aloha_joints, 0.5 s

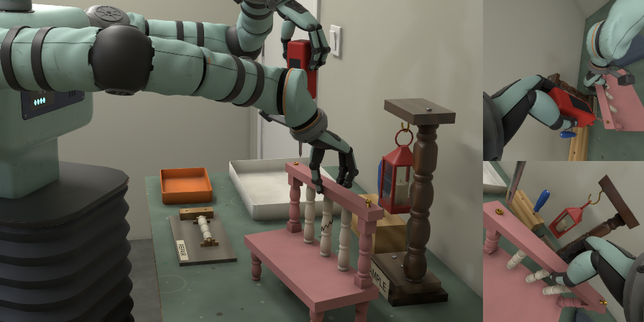R joints 96 21 -93 65 96 -46 43, 575 87 1043, 0 0 -100, 76 65 0, 23, tips 14 20 105, 17 55 106, 4 56 105. L joints 69 51 -26 109 108 -127 83, 495 174 1240, 2 4 -100, -96 29 -1, 36, tips 9 -12 104, 17 -60 105, 4 -62 105. Torso joints 340. Base. Camera 786 -956 1415, -32 90 -30, 94 34 0
[1.206, 0.892, -0.453, 1.910, 1.885, -2.216, 1.450, 0.45, 0.009, -0.012, 0.104, 0.017, -0.060, 0.105, 0.004, -0.062, 0.105, 1.677, 0.358, -1.625, 1.126, 1.684, -0.811, 0.744, 0.29, 0.014, 0.020, 0.105, 0.017, 0.055, 0.106, 0.004, 0.056, 0.105, 0.340, 0.000, 0.000, 0.000]

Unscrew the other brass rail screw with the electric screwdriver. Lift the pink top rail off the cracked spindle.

[1.214, 0.888, -0.457, 1.903, 1.885, -2.217, 1.450, 0.26, 0.012, -0.038, 0.098, 0.017, -0.045, 0.101, 0.004, -0.051, 0.101, 1.677, 0.360, -1.625, 1.128, 1.684, -0.811, 0.742, 0.10, 0.011, 0.036, 0.100, 0.017, 0.044, 0.102, 0.003, 0.050, 0.104, 0.340, 0.000, 0.000, 0.000]
